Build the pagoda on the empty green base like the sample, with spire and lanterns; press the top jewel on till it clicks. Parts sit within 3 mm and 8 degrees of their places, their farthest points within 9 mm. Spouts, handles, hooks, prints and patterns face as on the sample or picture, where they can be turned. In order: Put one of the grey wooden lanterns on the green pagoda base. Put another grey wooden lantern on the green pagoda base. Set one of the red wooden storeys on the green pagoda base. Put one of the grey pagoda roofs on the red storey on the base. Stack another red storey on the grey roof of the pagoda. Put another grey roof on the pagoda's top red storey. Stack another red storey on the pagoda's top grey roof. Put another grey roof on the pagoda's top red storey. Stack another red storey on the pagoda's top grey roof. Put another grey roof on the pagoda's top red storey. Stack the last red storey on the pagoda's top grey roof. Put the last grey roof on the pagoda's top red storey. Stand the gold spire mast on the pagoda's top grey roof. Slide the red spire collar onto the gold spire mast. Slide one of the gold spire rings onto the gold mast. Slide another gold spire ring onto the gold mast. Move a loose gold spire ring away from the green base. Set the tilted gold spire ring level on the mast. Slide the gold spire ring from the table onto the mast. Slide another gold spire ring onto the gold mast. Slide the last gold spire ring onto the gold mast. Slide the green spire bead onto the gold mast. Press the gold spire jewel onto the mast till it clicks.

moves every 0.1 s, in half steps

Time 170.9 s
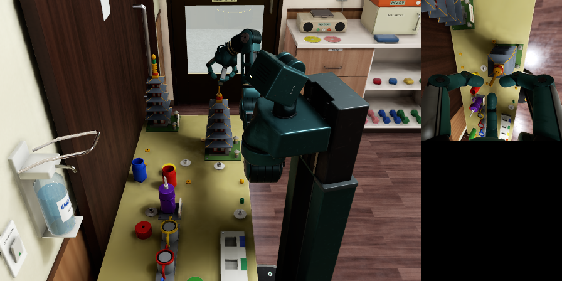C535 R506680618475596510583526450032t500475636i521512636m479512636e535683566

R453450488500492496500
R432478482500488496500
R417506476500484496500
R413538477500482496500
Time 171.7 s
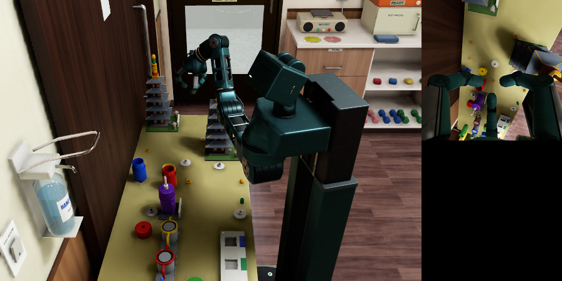C535 R475689609480598504593521470033t500475636i521512637m479512637e514689562

R430586477499484497500
R431586479501484498500
R433586480501486498500
R433588478500488500500
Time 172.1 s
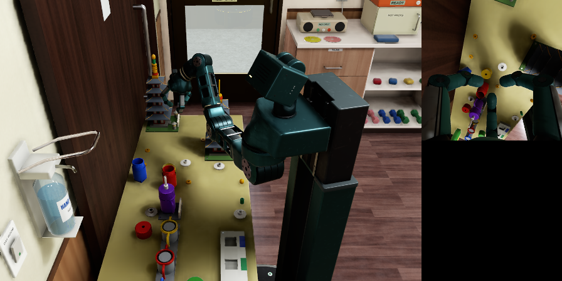C535 R459708605481598502596519481033t500475636i521512637m479512637e505702557

R435588479500488500500
R435590479501488498500
R436590477501490498500
R436590477501492498500
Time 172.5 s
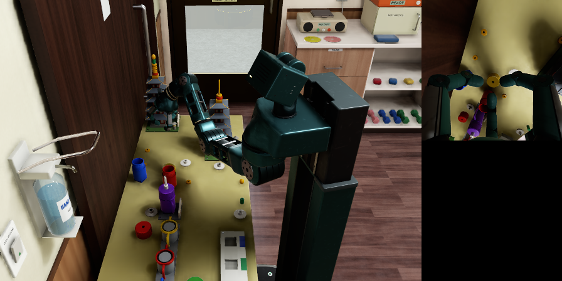C535 R445728600482598500598518490033t500475636i521512637m479512637e498713551

R437588480501492498500
R438590478500492500500
R438590478502494501500
R443586482503494499500
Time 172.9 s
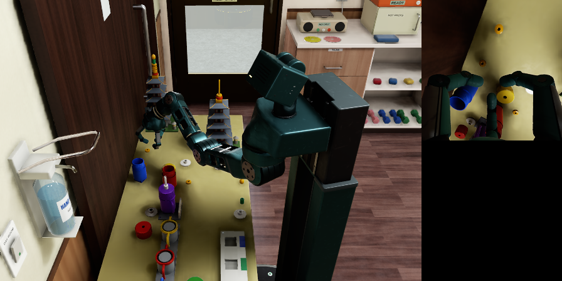C535 R431748595483599500599517495033t500475636i521512637m479512637e493719544

R451578483501494498500
R464560488
R479538494502498501500
R493518497
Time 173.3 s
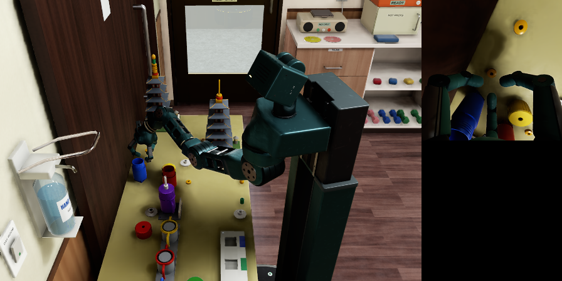C535 R423761593485599500599515498033t500475636i521512637m479512637e489719541

hold
hold
hold
R499510502
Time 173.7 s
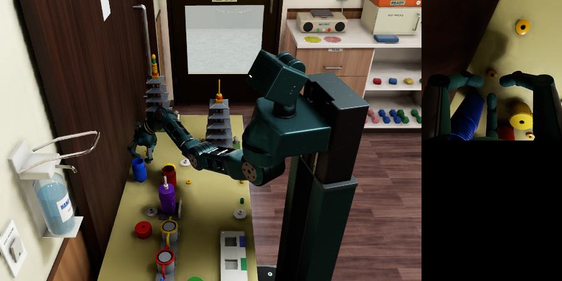C535 R423762592484599500599516499033t500475636i521512637m479512637e489720541

R497522501
R495530502
R494534500t500504501i497498500m502499500
R494532500t500506501i495497500m504497500
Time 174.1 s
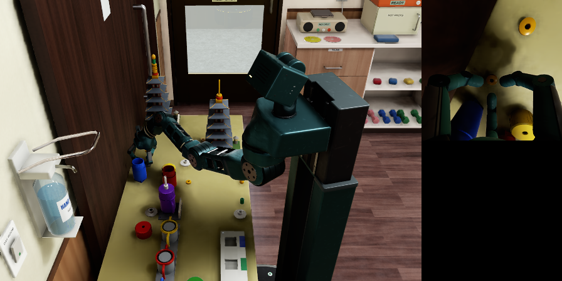C535 R422768593484599500599515499032t500476636i521512637m479512637e489720541

R496528499
R498518499t500504500i495497500m504497500
R498512499t500504500i495497500m504497500
R498506499i495497500m504497500
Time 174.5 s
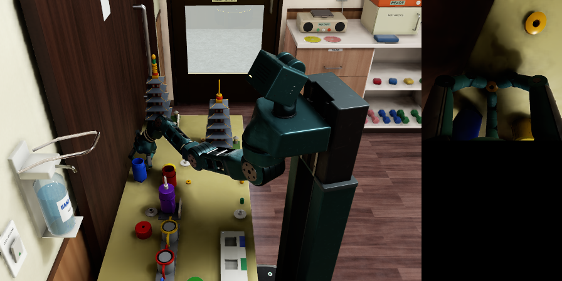C535 R422772593484599500599516499020t500482637i515509637m484509637e489720541

R500504500t500499499i499499499m501499499
Rt500501498i496498497m504498497
Rt500504496i493496494m507496494
Rt500506496i492495494m508495494
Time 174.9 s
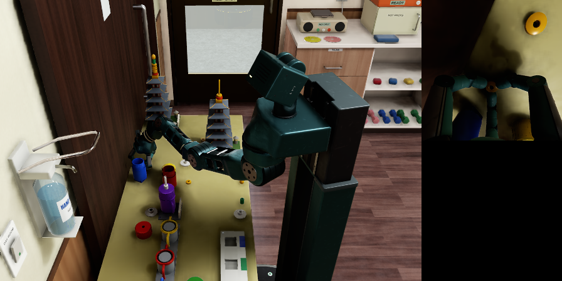C535 R422772593484599500599516499018t500482636i514508636m485509636e489720541

R500500500
R503488499
R508470501t500504498
R519446505
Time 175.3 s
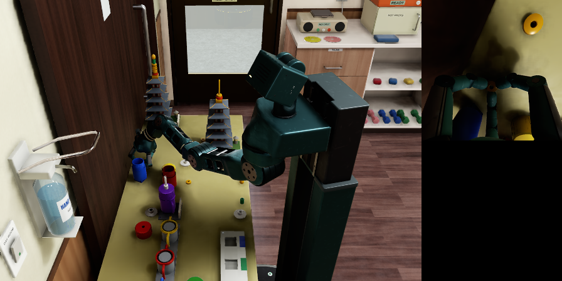C535 R422770593484599500599516499018t500483635i514508636m485509636e489721541

R532426510
R542412514
R545406516
R545402516498502499500
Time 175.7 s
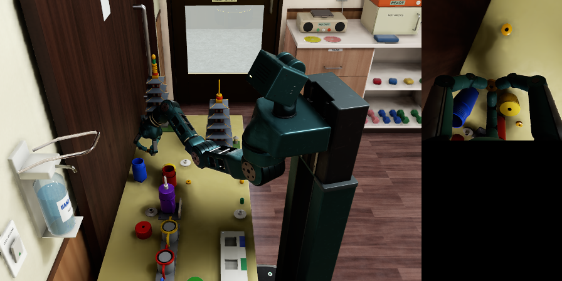C535 R430752596484599500599516499018t500482636i514508636m485509636e493719544

R546402514498504499500
R548404514501506498500
R548404514501506498500
R548404514498508499500
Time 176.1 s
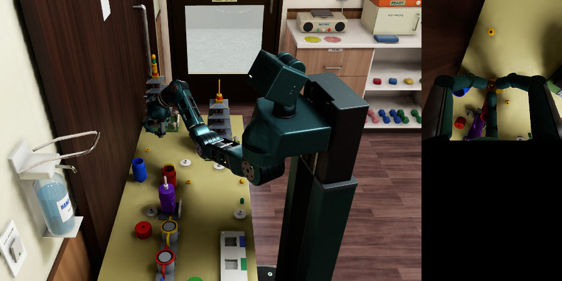C535 R439733598485599501599516495018t500482636i514508636m485509636e495712549

R547404512498512499500
R547402512500516500500
R547402512500516500500
R549404513500518500500
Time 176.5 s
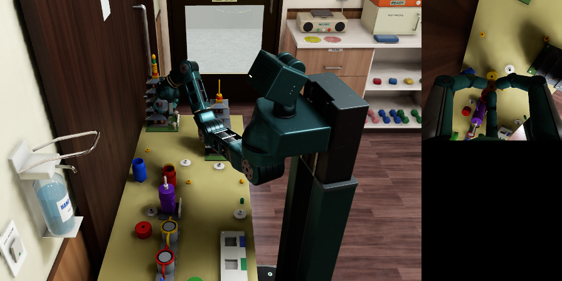C535 R450712601484599502598516486018t500482636i514508636m485509636e499701555

R549404511500520500500
R548404510498522499500
R548404510499522497500
R549404511501518498500
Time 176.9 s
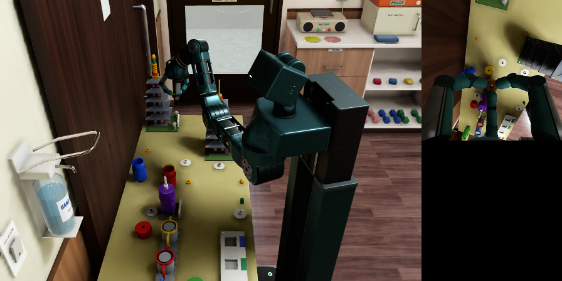C535 R462689604485599504594515469018t500482636i514508636m485509636e503686559

R549404511500516500500
R546412509500514500500
R542422508501512498500
R530442505501508498500
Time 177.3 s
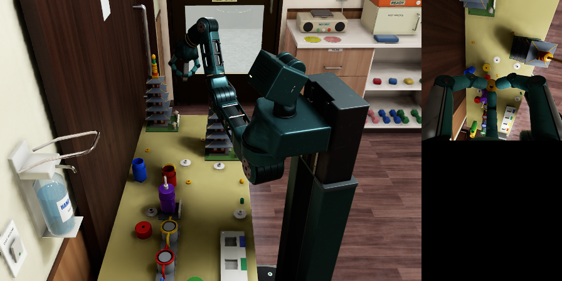C535 R472670606486599506590515459018t500482636i514508636m485509636e508669560

R517462505502504501500
R507482503502502501500
hold
R500500500
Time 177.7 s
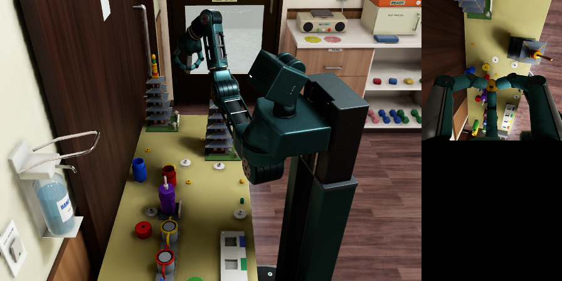C535 R474664607486599507589515457018t500482636i514508636m485509636e510664559

hold
B500500501
B500500508
B500500521
B500500536
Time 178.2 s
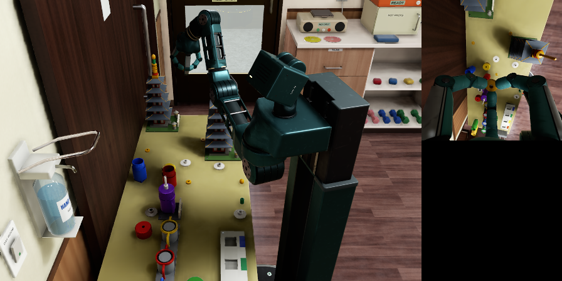C535 R471665605486599506590515460018t500482636i514508636m485509636e508664558

R495500496 B500500549
B500500559
B500500567
B500500572
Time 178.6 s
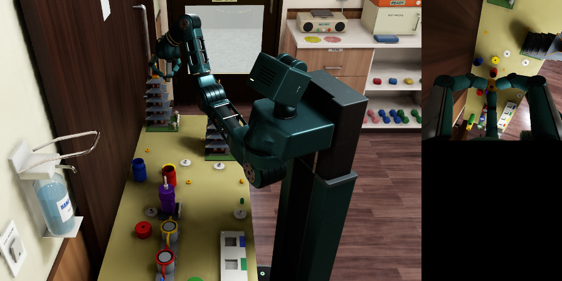C535 R452665588485599504596515476018t500482636i514508636m485509636e496664549

B500500574
B500500572
B500500566
R500498500 B500500558
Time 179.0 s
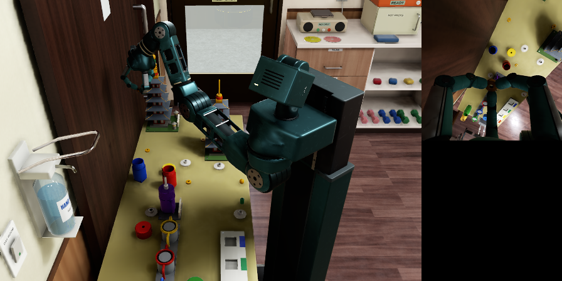C535 R434665566485599501599515494018t500482636i514508636m485509636e484664535

Rt500504498i492494494m507495495 B500500548
B500500536
R501500502 B500500521
R503500503 B499500508
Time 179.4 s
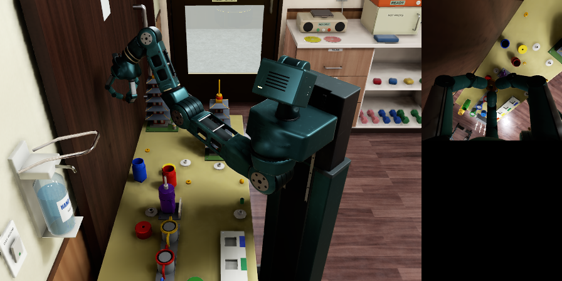C535 R424664549485599499599515508018t500482636i514508636m485509636e478664526

R504500505 B497500502
R502500503 B493500503
B487500507
B482500511
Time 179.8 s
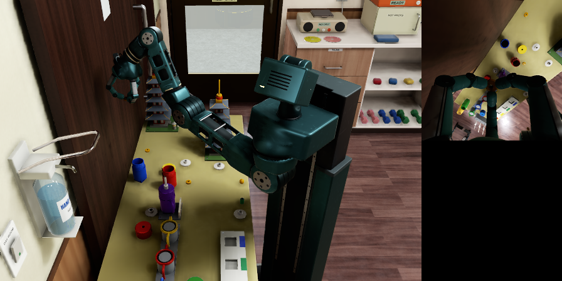C535 R425665550485599499598515509018t500482636i514508636m485509636e480664527

Ri492494494m507494495 B477500515
B473500517
B468499520
B464499523
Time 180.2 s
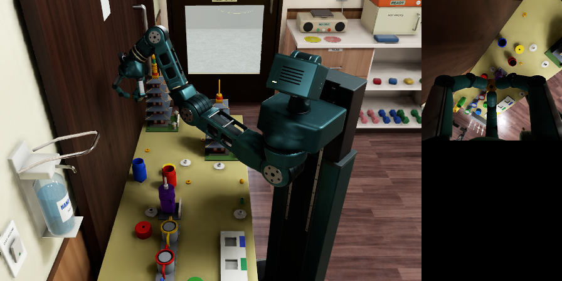C535 R430665551485599498598515514018t500482636i514508636m485509636e486664532

B459499524
Ri492494494m507494495 B455499526
R501498502i492494494m507494495 B452499529
Ri492494494m507494495 B448498532
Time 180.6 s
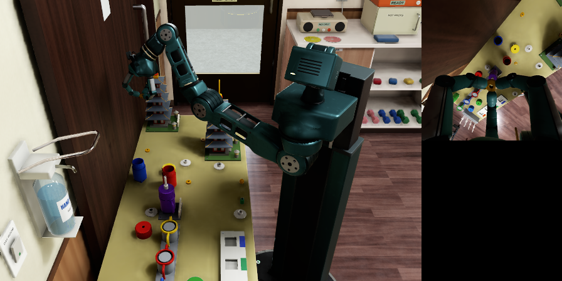C535 R439664555485599497596515522018t500482636i514508636m485509636e496664539

Ri492494494m507494495 B445498534
R502500499i492494494m507494495 B441498535
Ri492494494m507494495 B438498535
Ri492494494m507494495 B436498538
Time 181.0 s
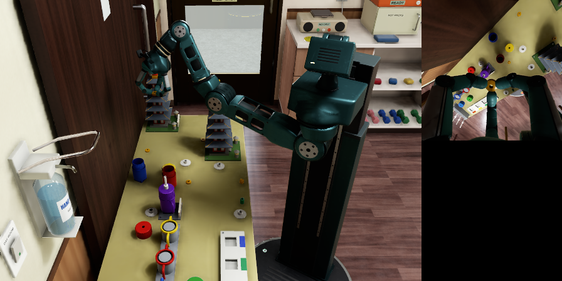C535 R449664560485599496594515532018t500482636i514508636m485509636e508664551

Ri492494494m507494495 B434497540
Ri492494494m507494495 B431497542
Ri492494494m507494495 B429497542
Ri492494494m507494495 B428497542
